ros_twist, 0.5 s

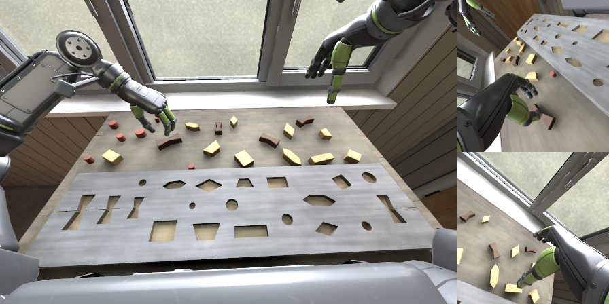R 439 -235 247, 0 0 -100, 100 0 0, 96, tips 15 -12 123, 21 106 124, 4 106 125, -13 107 122, -28 104 102. L 445 190 114, -1 0 -100, 13 99 0, 33, tips 15 -23 124, 24 -70 125, 6 -71 126, -10 -40 66, -22 -40 59. Base. Head -2 51. Camera 97 -3 429, 63 -3 -78, -4 -100 0

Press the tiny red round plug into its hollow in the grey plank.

right_twist: {linear: {x: 0.000, y: 0.001, z: 0.000}, angular: {x: 0.00, y: 0.00, z: 0.00}}
right_gripper: {position: 0.096}
right_thumb: {thumb_x: 0.000, thumb_y: 0.000, thumb_z: 0.000}
right_index: {index_x: 0.000, index_y: 0.000, index_z: 0.000}
right_middle: {middle_x: 0.000, middle_y: 0.000, middle_z: 0.000}
right_ring: {ring_x: 0.000, ring_y: 0.000, ring_z: 0.000}
right_little: {little_x: 0.000, little_y: 0.000, little_z: 0.000}
left_twist: {linear: {x: 0.233, y: 0.119, z: -0.015}, angular: {x: 0.00, y: -0.01, z: 0.98}}
left_gripper: {position: 0.032}
left_thumb: {thumb_x: 0.000, thumb_y: 0.000, thumb_z: 0.000}
left_index: {index_x: 0.000, index_y: 0.000, index_z: 0.000}
left_middle: {middle_x: 0.000, middle_y: 0.000, middle_z: 0.000}
left_ring: {ring_x: 0.000, ring_y: 0.000, ring_z: 0.000}
left_little: {little_x: 0.000, little_y: 0.000, little_z: 0.000}
cmd_vel: {linear: {x: 0.000, y: 0.000}, angular: {z: 0.000}}
head: {pan: 0.00, tilt: 0.00}
